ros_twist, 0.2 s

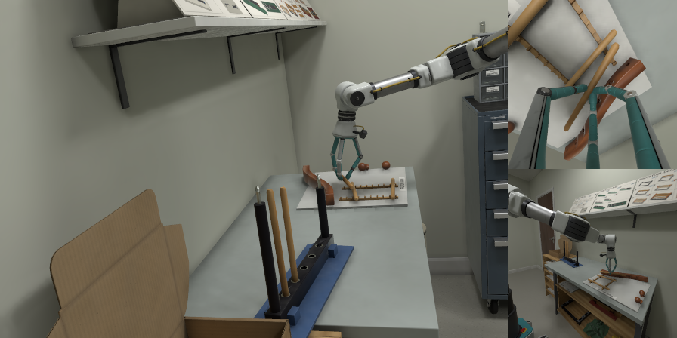R 584 -584 71, 17 -2 -99, 97 17 16, 7, tips 0 -18 199, 5 4 199, -3 4 200. Base. Camera 689 1027 560, 12 -96 -25, -99 -8 -14

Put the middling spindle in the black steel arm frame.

twist: {linear: {x: -0.022, y: -0.039, z: 0.114}, angular: {x: -0.66, y: -0.17, z: 0.91}}
gripper: {position: 0.004}
thumb: {thumb_x: 0.000, thumb_y: 0.000, thumb_z: 0.000}
index: {index_x: 0.000, index_y: 0.000, index_z: 0.000}
middle: {middle_x: 0.000, middle_y: 0.000, middle_z: 0.000}
cmd_vel: {linear: {x: 0.000, y: 0.000}, angular: {z: 0.00}}
